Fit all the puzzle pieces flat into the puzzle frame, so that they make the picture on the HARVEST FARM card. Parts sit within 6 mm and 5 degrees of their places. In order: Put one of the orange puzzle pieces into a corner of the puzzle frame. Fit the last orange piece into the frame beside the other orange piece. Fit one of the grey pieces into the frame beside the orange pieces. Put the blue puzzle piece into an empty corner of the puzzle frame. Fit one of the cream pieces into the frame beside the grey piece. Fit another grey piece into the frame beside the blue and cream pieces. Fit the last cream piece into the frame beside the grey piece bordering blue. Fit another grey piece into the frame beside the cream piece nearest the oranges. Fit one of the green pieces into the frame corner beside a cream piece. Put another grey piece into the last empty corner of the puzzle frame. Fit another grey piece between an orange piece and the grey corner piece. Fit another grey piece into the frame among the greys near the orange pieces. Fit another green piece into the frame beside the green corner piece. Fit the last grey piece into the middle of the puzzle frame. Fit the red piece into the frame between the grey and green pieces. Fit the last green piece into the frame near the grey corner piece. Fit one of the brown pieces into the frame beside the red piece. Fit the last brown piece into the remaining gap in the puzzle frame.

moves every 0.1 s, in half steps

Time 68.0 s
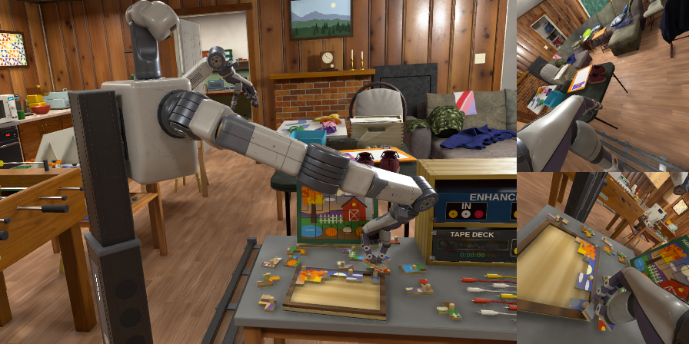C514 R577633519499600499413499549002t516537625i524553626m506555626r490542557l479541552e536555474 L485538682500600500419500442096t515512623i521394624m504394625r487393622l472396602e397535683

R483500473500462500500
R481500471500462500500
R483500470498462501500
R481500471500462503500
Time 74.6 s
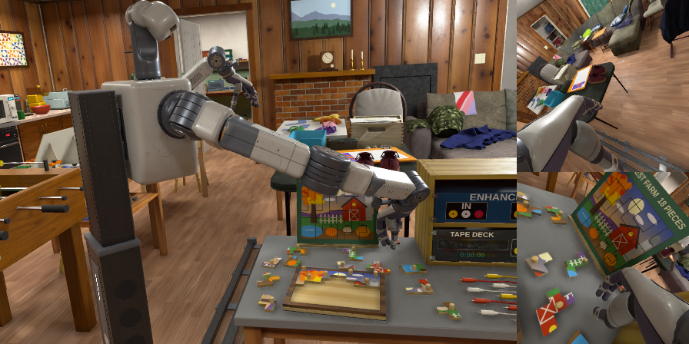C514 R595635549508600498472504596018t515531625i524563626m506563625r490540566l478539559e538559485 L485538682500600500419500442096t515512623i521394624m504394625r487393622l472396602e397535683

R526500559505538496500
R527500561505538496500
R530500564503540495500
R530500567503540495500
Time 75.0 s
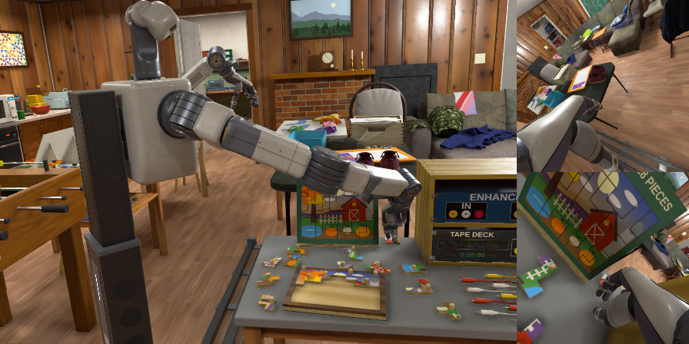C514 R601635562510599498500502600018t515531625i524563626m506563625r490540566l478539559e539560491 L485538682500600500419500442096t515512623i521394624m504394625r487393622l472396602e397535683

R527498566503538495500
R525500565506538495500e509494542
R525500558506536495500
R520502546505532496500
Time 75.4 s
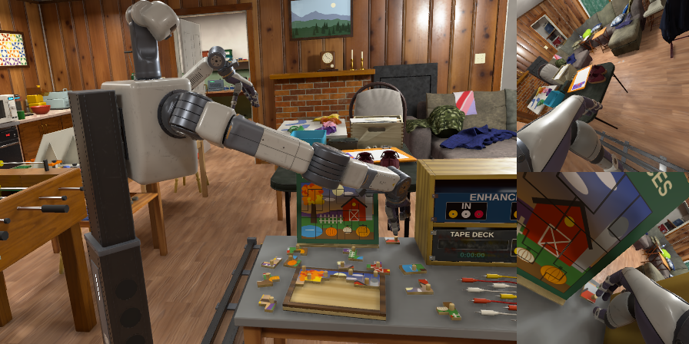C514 R607635575513599498527498596018t515531625i524563626m506563625r490540566l478539559e541560500 L485538682500600500419500442096t515512623i521394624m504394625r487393622l472396602e397535683

R513504531503522497500
R507508515502512499500
R503514503
R500518500
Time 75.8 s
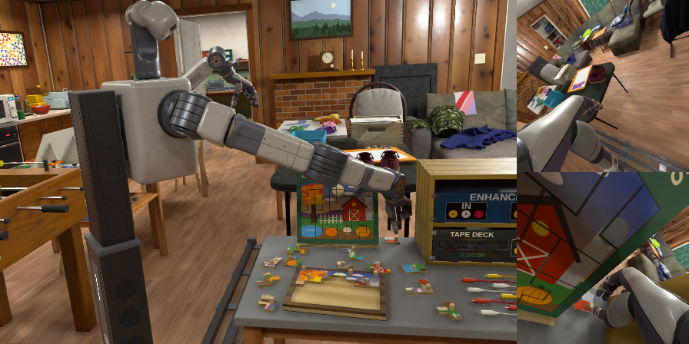C514 R609636579513599498538497593018t515531625i524563626m506563625r490540566l478539559e541560504 L485538682500600500419500442096t515512623i521394624m504394625r487393622l472396602e397535683

R499516498
R500510500
hold
hold
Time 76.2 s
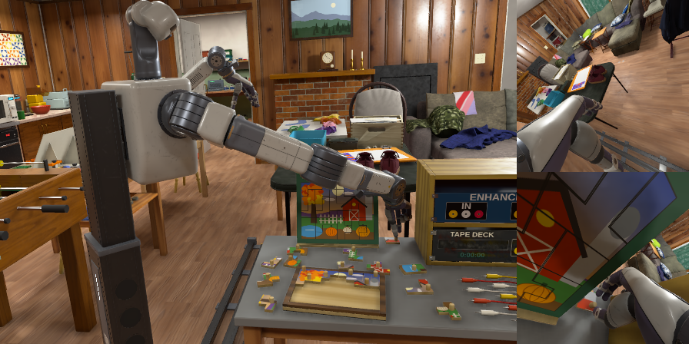C514 R609639579514599498537497593018t515531625i524563626m506563625r490540566l478539559e540561505 L485538682500600500419500442096t515512623i521394624m504394625r487393622l472396602e397535683

hold
R500506500
R500512500
R500518500
R500520500t500506500i500494500m500495500
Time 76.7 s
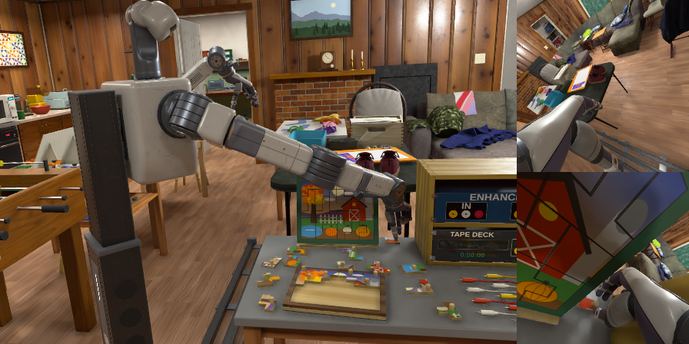C514 R609640579513599498537497593018t515531625i524563626m506563625r490540566l478539559e540563506 L485538682500600500419500442096t515512623i521394624m504394625r487393622l472396602e397535683

R500518500
R500512500t500506500i500493500m500495500
Rt500506500i500493500m500494500
Rt500506500i500493500m500494500
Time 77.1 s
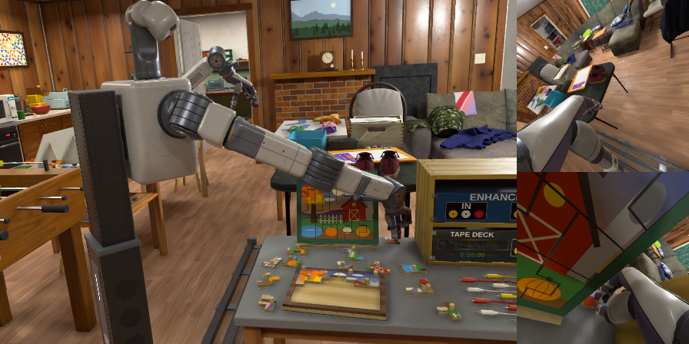C514 R609644579514599498537497593006t515537625i524556626m506558626r490540566l478539559e539564508 L485538682500600500419500442096t515512623i521394624m504394625r487393622l472396602e397535683

Rt500502499i499497499m500499499
Rt501507497i499497498m500498498r500500499l501500499
Rt501509496i498497497m500497497r500500497l501500497
Ri500500498
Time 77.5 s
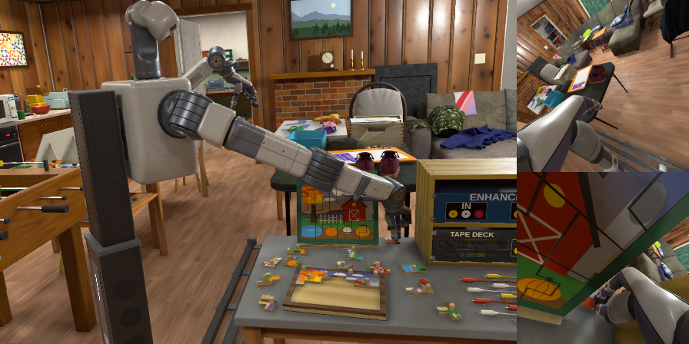C514 R609644579514599498537497593003t515537625i524553626m506557625r490540565l479539558e539564508 L485538682500600500419500442096t515512623i521394624m504394625r487393622l472396602e397535683

R500498500t501507498m500498499r500500497
R500492500r500500497l500500498
R500478500t501505499i499497500m499496499
R502460499500502500500r500501498l500501498
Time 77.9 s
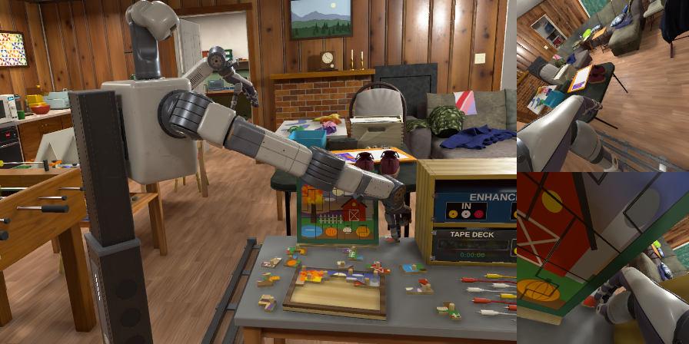C514 R609642579513599498537497593003t515538624i524555625m506558626r490540561l479539555e540563506 L485538682500600500419500442096t515512623i521394624m504394625r487393622l472396602e397535683

R497452490500508500500
R489454478500516500500i499497498r500501499
R479470463501526502500t501506498r500501499e510460434
R473484449501532502500t501507498l500500499
